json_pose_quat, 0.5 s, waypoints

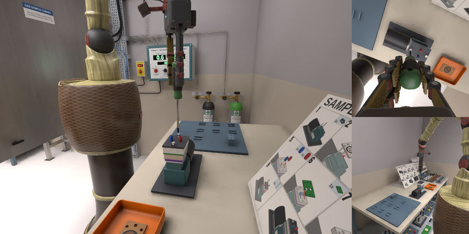R 415 -420 305, -1 0 -100, 23 -97 -1, 30. Camera 426 -908 336, -4 96 -28, 100 3 -3
{"arm": {"position": [0.415, -0.420, 0.305], "rotation": [0.002, -0.993, -0.116, 0.004], "gripper": 0.030}}

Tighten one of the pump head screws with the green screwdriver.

{"arm": {"position": [0.415, -0.421, 0.305], "rotation": [0.004, -0.767, -0.642, 0.001], "gripper": 0.000}}
